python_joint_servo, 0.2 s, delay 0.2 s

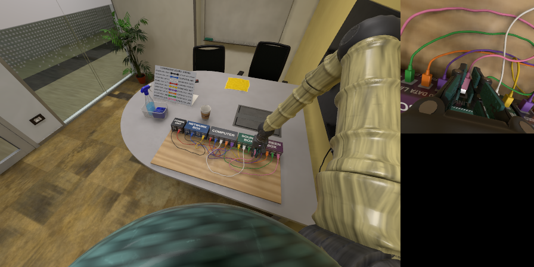R joints 117 32 0 106 -65 -16 62, 618 -451 65, 0 -1 -100, 45 89 -1, 14. Torso joints 791. Camera 128 -12 887, 65 -10 -75, -15 -99 0
arm.servo_j([2.041, 0.563, -0.003, 1.852, -1.140, -0.276, 1.080])
arm.gripper.move(0.014)
torso.move(0.791)

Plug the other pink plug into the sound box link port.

arm.servo_j([2.036, 0.562, -0.004, 1.848, -1.140, -0.272, 1.080])
arm.gripper.move(0.000)
